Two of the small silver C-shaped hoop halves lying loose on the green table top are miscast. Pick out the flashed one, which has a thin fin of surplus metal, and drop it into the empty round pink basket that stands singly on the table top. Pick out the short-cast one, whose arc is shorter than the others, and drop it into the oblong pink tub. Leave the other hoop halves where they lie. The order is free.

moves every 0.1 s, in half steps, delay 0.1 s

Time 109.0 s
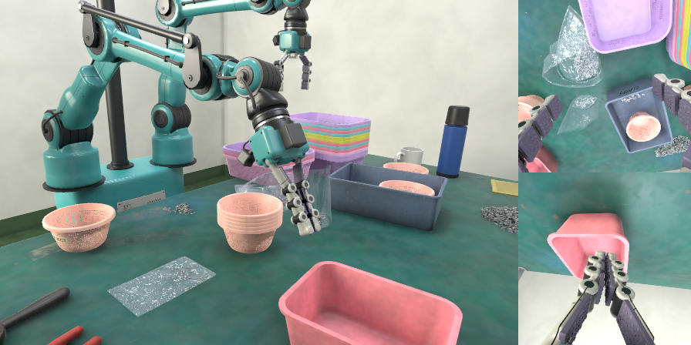C516 R526560375537582457576500565001e419491467 L527517524500600500566500575116e431458572

R557538389486474486500
R542536416489480489500
R524524449492486493500
hold
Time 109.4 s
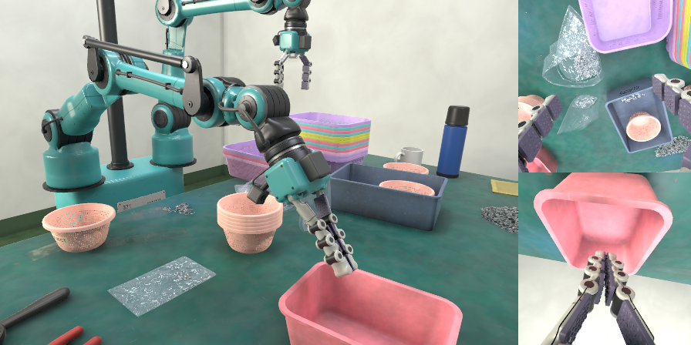C516 R534566359547577457567500574001e424507457 L527517524500600500566500575116e431458572

hold
hold
hold
hold
hold
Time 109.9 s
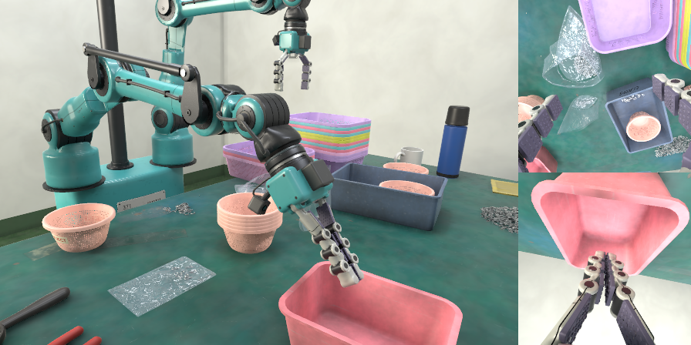C516 R535567358548577457566500575001e424508456 L527517524500600500566500575116e431458572

hold
R499494502
hold
hold
R499496502
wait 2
R497516501
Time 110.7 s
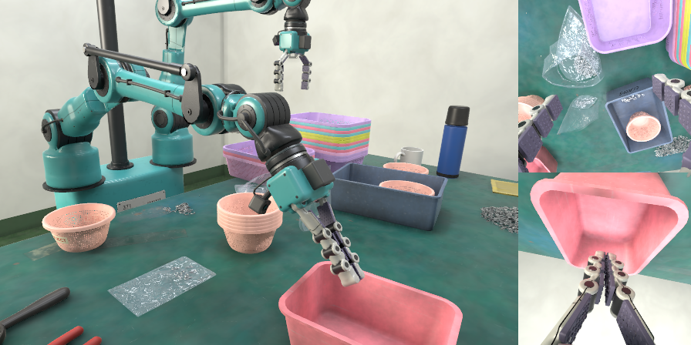C516 R535567358548577457566500575001e424508456 L527517524500600500566500575116e431458572

R497538501
R497554501
R497554501
R499538502
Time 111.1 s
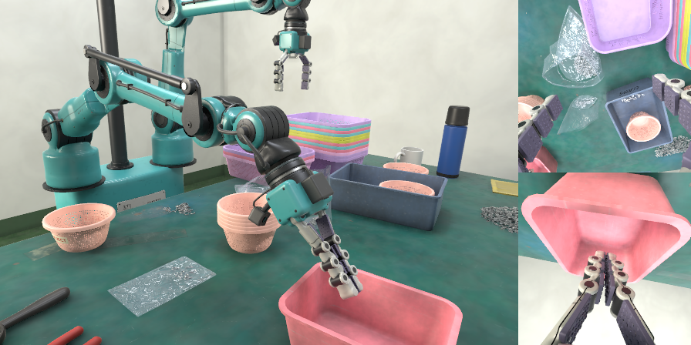C516 R535574358548576457566500575001e424510456 L527517524500600500566500575116e431458572

R499520502500500500514
hold
R497498501
hold
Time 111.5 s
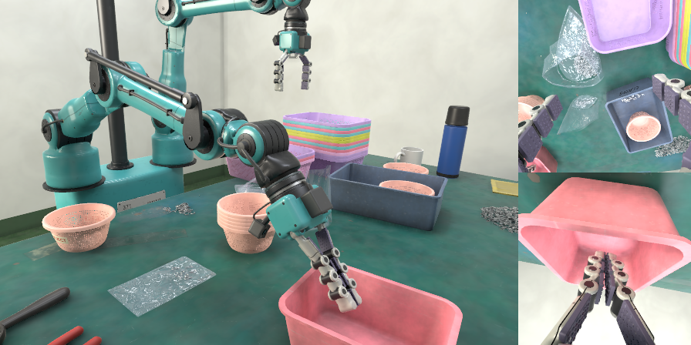C516 R535577359548576457566500575018e425511456 L527517524500600500566500575116e431458572

hold
hold
hold
hold
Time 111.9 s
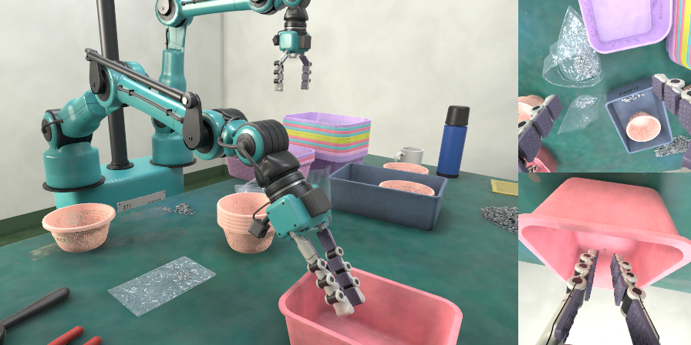C516 R535577359548576457566500575020e425511456 L527517524500600500566500575116e431458572

hold
hold
hold
hold
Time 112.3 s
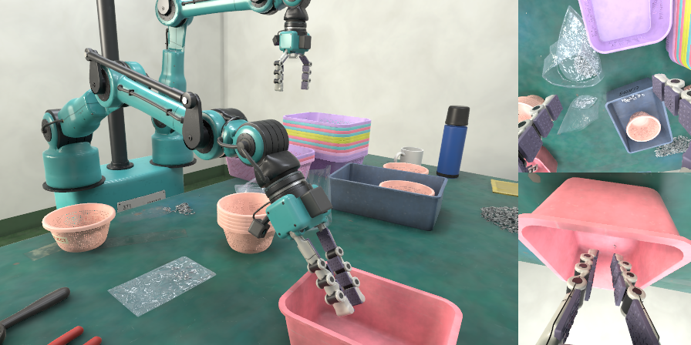C516 R535577359548576457566500575020e425511456 L527517524500600500566500575116e431458572

R497470501503500503500
R494442504506500507540
R477406519511500511540
R457386539514500514540
R433382561515500517540
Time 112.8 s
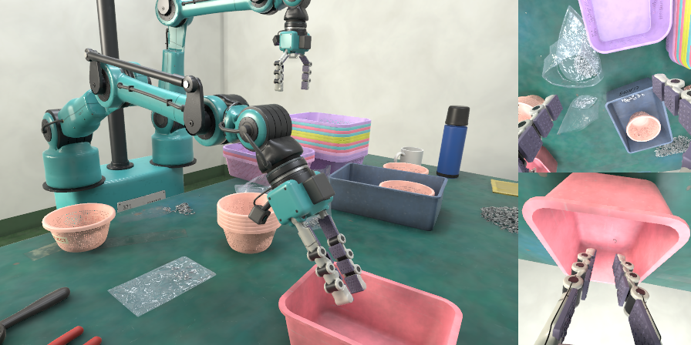C516 R534570359546579459566500575035e424510456 L527517524500600500566500575116e431458572

R417392575515500517520
R420414572513500516500
R434436558510500513500
R460462536508500507500
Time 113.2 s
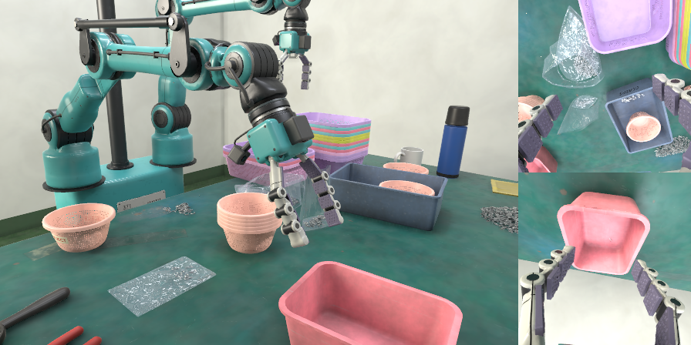C516 R521551371538586467566500575080e416491463 L527517525500600500566500575116e431458572

R480480518
R491492507
hold
hold
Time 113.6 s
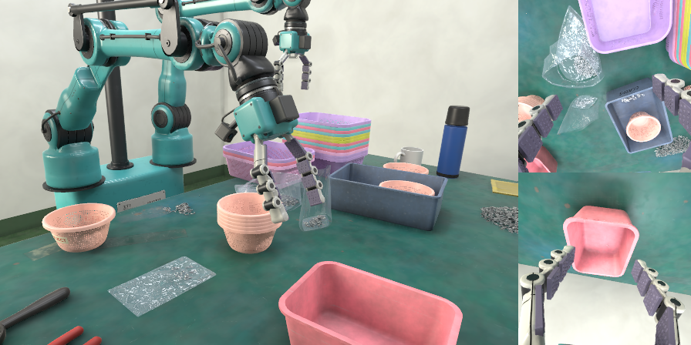C516 R518548374536588469566500575080e414489465 L527517524500600500566500575116e431458572

hold
hold
hold
hold
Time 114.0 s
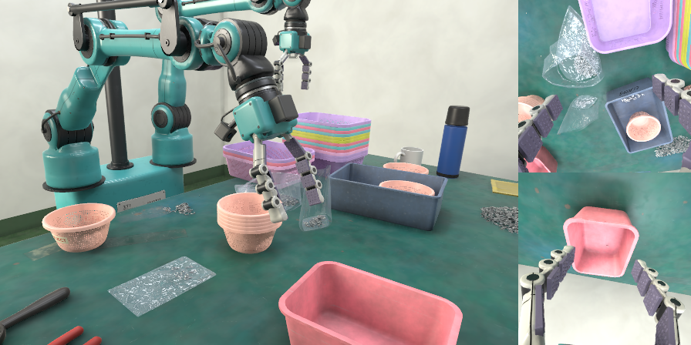C516 R518548374535588469566500575080e414489465 L527517524500600500566500575116e431458572

hold
hold
hold
hold
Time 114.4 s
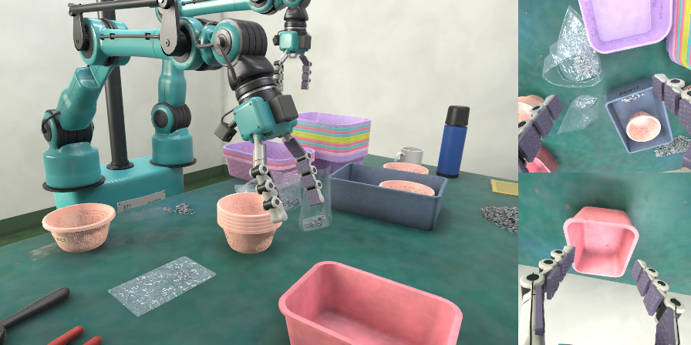C516 R518548374535588469566500575080e414489465 L527517524500600500566500575116e431458572

done
